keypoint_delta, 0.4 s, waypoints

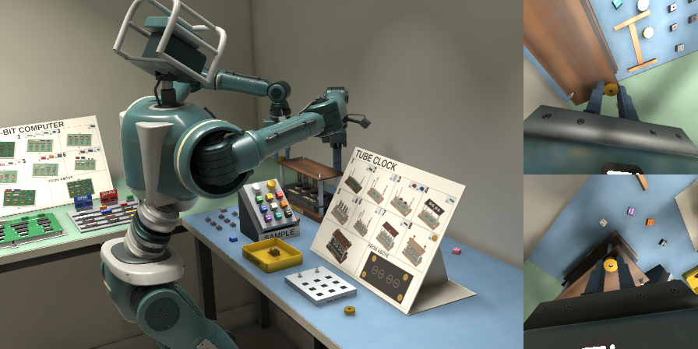R 197 557 1928, 0 100 1, -2 1 -100, 22. L 35 556 2078, -1 100 1, -99 -1 17, 25. Base. Camera 1512, -2 28 96, 100 5 0

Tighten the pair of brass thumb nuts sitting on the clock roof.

R500500501526500476473500520 L500501500528500523472500477 B500500500
